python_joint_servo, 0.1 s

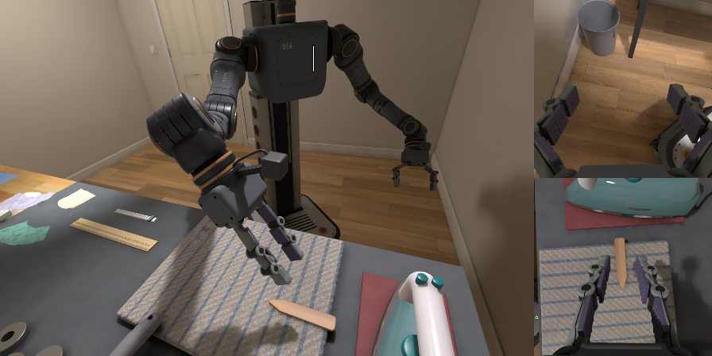R joints 58 24 52 42 -90 130, 717 -346 890, 44 36 -82, 64 -77 0, 33. L joints -22 41 103 75 -39 137, 457 276 646, 58 -47 -66, -56 -83 10, 106. Torso joints 584. Camera 931 -433 1172, -81 28 -52, 38 92 -9
right.servo_j([1.012, 0.421, 0.903, 0.726, -1.565, 2.266])
right.gripper.move(0.033)
left.servo_j([-0.388, 0.723, 1.802, 1.308, -0.686, 2.392])
left.gripper.move(0.106)
torso.move(0.584)

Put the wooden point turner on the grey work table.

right.servo_j([1.011, 0.422, 0.910, 0.727, -1.570, 2.270])
left.servo_j([-0.388, 0.727, 1.806, 1.307, -0.687, 2.398])
torso.move(0.559)
